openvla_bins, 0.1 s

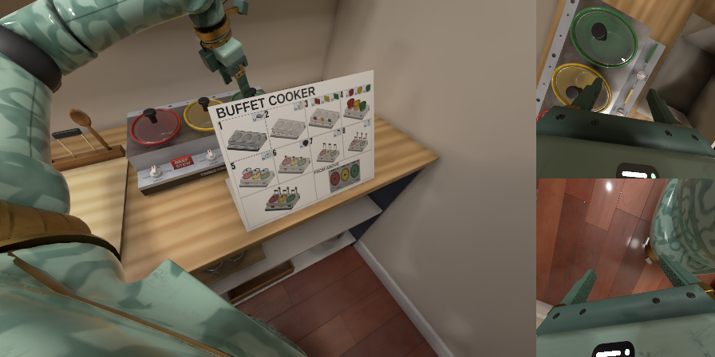R 276 767 533, -13 79 60, -87 -38 32, 110. L -82 -238 495, 18 37 91, 64 66 -39, 78. Base. Head 30 50. Camera 1308, 0 -64 -77

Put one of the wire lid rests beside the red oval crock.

128 128 128 128 128 128 255 128 128 128 128 128 128 181 128 128 128 128 128
